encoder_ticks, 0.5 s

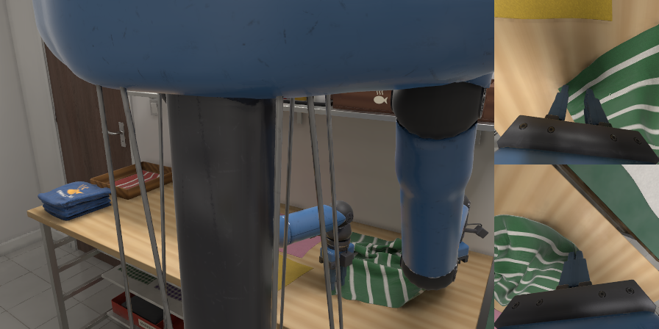R joints 1 18 79 -1 -92 -139, 571 -228 92, 10 -1 -100, -67 -74 -6, 2. L joints -22 15 72 0 -87 -91, 492 47 25, 0 0 -100, 92 -40 0, 31. Torso joints 799. Base. Camera -512 -288 724, 81 51 -30, 53 -85 -2
2062,2257,2946,2042,1005,464,2,1794,2220,2865,2046,1058,1013,31,799,0,0,2048

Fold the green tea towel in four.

2062,2256,2947,2042,1006,464,1,1799,2210,2900,2046,1031,1230,37,799,0,0,2048
